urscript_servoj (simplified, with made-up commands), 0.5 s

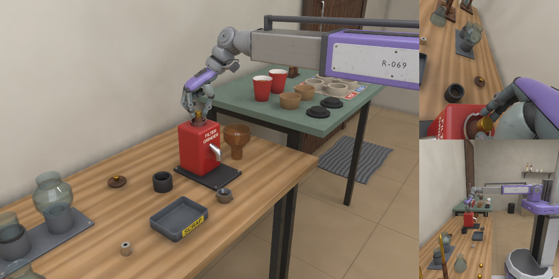R joints 16 87 188 33 -69 -64, 762 -103 211, -1 0 -100, 75 66 -1, 23, tips 15 28 121, 23 66 123, 6 66 122, -8 29 67, -17 31 58. Torso joints 705. Base. Camera 241 734 620, 45 -77 -46, -87 -49 -3
servoj([0.2854, 1.5220, 0.188, 0.5709, -1.2118, -1.1222])
rq_move(191)
set_thumb([0.015, 0.028, 0.121])
set_index([0.023, 0.066, 0.123])
set_middle([0.006, 0.066, 0.122])
set_ring([-0.008, 0.029, 0.067])
set_little([-0.017, 0.031, 0.058])
set_torso([0.705])
set_base([0.000, 0.000, 0.0000])

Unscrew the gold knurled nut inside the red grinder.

servoj([0.1141, 1.5167, 0.130, -0.2405, -0.9154, 0.4032])
rq_move(183)
set_thumb([0.015, 0.026, 0.122])
set_index([0.023, 0.068, 0.123])
set_middle([0.006, 0.067, 0.122])
set_ring([-0.009, 0.031, 0.076])
set_little([-0.017, 0.032, 0.069])
set_base([0.000, 0.000, -0.0002])
